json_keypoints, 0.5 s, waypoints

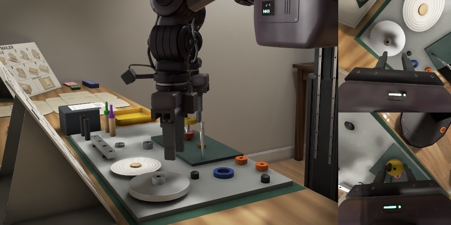R 376 -72 75, 0 0 -100, -76 65 0, 47. L 552 218 94, 0 0 -100, -70 -71 0, 41. Base. Camera 862 902 342, -39 -89 -23, -91 41 -3
{"right": {"points": [375.6, -72.5, 195.0, 401.0, -93.8, 74.9, 350.0, -50.3, 75.1]}, "left": {"points": [552.5, 218.3, 213.5, 531.2, 196.8, 93.5, 573.8, 239.9, 93.5]}, "base": [0.0, 0.0, 0.000]}

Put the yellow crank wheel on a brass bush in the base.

{"right": {"points": [376.2, -74.4, 193.5, 396.8, -91.8, 73.4, 355.1, -56.1, 73.6]}, "left": {"points": [552.7, 218.2, 213.5, 531.4, 196.8, 93.5, 574.0, 239.8, 93.5]}, "base": [-0.2, -0.1, 0.000]}
